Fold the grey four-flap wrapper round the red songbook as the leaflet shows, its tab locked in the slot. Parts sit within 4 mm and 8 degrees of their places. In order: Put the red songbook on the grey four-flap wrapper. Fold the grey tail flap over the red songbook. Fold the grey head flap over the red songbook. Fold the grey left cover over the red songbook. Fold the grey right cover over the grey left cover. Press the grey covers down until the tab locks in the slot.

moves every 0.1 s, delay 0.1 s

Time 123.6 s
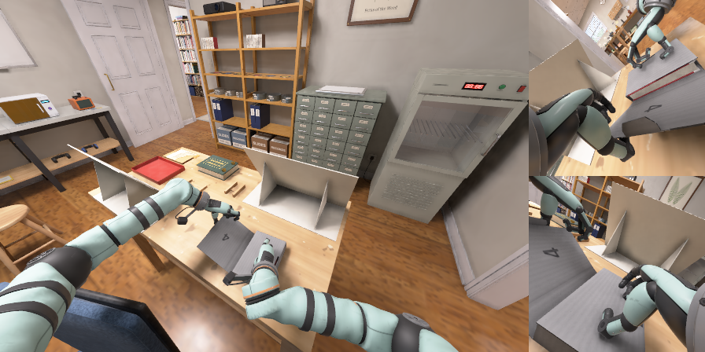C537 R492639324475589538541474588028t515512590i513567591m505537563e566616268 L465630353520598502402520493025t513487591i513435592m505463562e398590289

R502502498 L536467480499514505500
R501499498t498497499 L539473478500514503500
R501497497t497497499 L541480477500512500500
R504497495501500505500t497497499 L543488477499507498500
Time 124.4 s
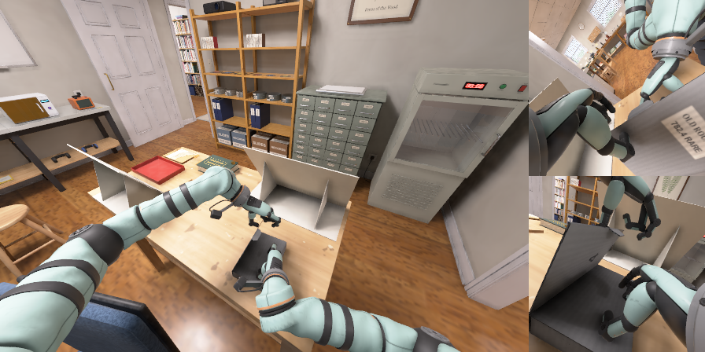C537 R497638319462583540547480586030t513509591i513567591m505537563e572619263 L500617334520598496404520517025t513487591i513435592m505463562e411585299

R523499483501503506500t500501500e524504483 L526520486499500493500
R520498487502499501500t500502500e524498490 L521521489499500494500
R516499490502494498500 L515521492499500495500
R510503494496486497500 L509517495500499496500
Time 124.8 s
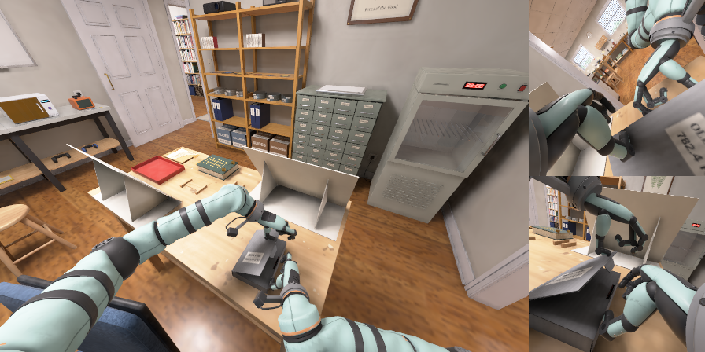C537 R506638312457579543549481585029t513511591i513567591m505537563e583620256 L511626329529596494406529517025t513487591i513435592m505463562e417594297

R505507498491481498500 L506513496500499497500
R502504499493487499500e519477514 L503509497500500498500
L501506498500500498500
R499498499499499500500 L500503499
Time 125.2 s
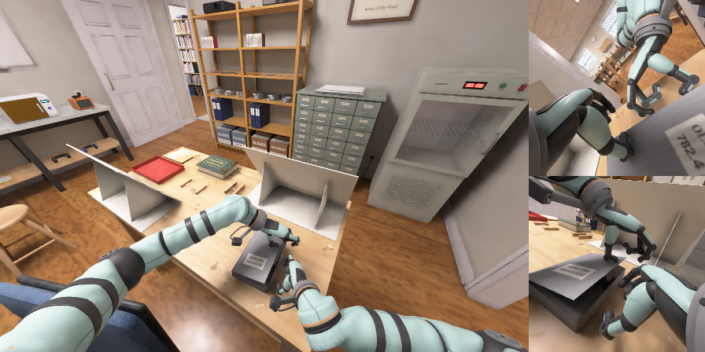C537 R508640311452583527531487594028t513511591i513567591m505537563e594611260 L513632328533594494407533517025t513487591i513435592m505463562e419600294

L500501499
hold
L501500499
hold
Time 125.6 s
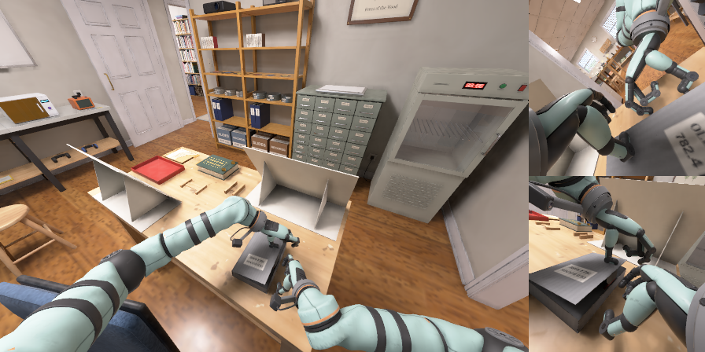C537 R508640311452583526531488594028t513511591i513567591m505537563e594610261 L513633328534594494407534516025t513487591i513435592m505463562e419601294

hold
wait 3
R499500500
hold
hold
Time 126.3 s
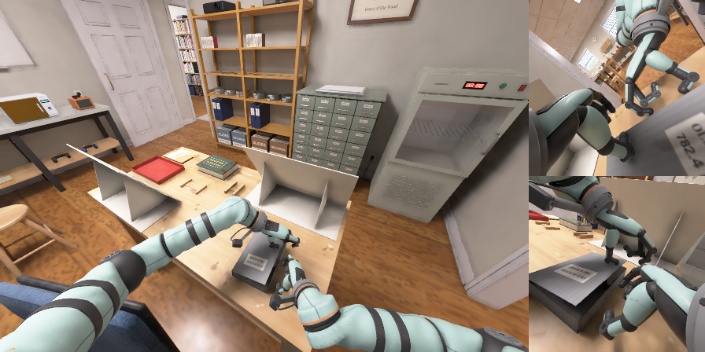C537 R507641311452583526531488594028t513511591i513567591m505537563e594610261 L513633328534594494407534516025t513487591i513435592m505463562e419601294

hold
R498494497504515505500
R494491497506528510500e459547464
R489494500501526509500e449543467 L499498498
R486499503495519505500e451528479
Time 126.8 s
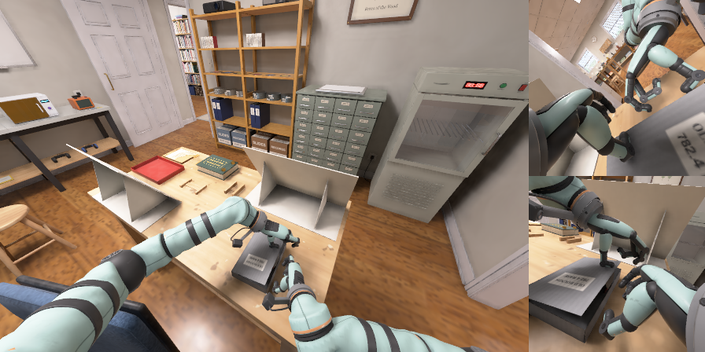C537 R506639311452578540550487586028t513511591i513567591m505537563e585621253 L513633328533594494407534516025t513487591i513435592m505463562e419601293

R490501503495510502500e468515487
R497502501e487506492
R501503499
R501502499
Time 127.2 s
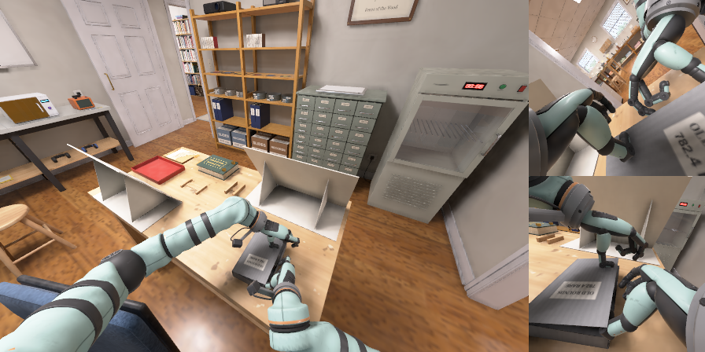C537 R503639313456579543565495576028t513511591i513567591m505537563e572629246 L513633328534594494407534516025t513487591i513435592m505463562e420601294

R500502499
hold
R500501499
R501501499
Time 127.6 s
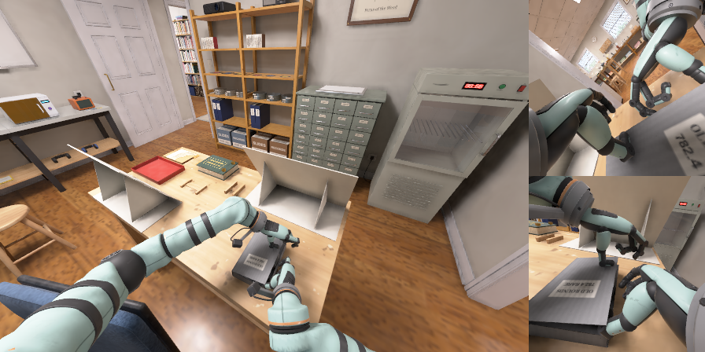C537 R503640313456578543565495576028t515512591i513567591m505537563e572629246 L513633328534594494407534516025t513487591i513435592m505463562e420601294

hold
R502501499t497500500
Rt496500500
R501500499
R500499499t495500500
